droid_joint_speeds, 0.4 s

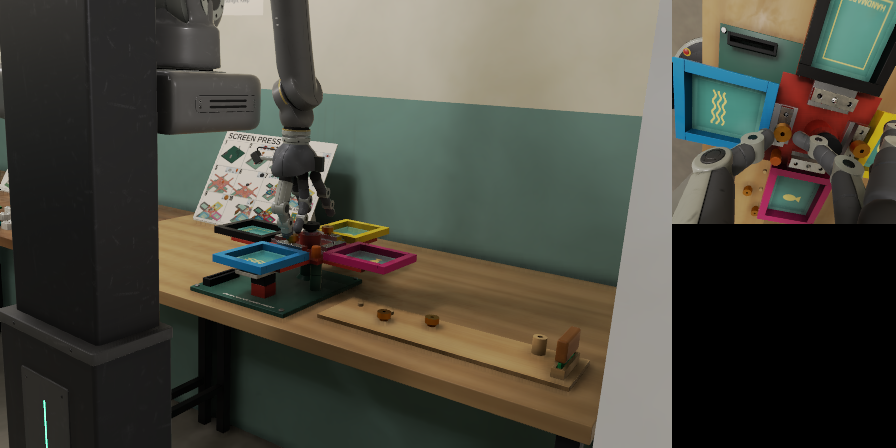R joints -18 47 -4 121 9 14 -13, 474 109 942, 0 0 -100, 98 21 0, 24, tips 0 -25 176, 30 124 157, 0 22 178, -30 124 157. Torso joints 975. Base. Camera -595 -775 1267, 79 57 -22, 59 -80 5

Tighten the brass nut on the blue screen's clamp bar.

[0.26, -0.01, 0.29, 0.01, -1.04, 0.00, -1.25, 0.84, 0.000, 0.000, 0.000, 0.000, 0.000, 0.000, 0.000, 0.000, 0.000, 0.000, 0.000, 0.000, 0.000, 0.000, 0.000, 0.000]
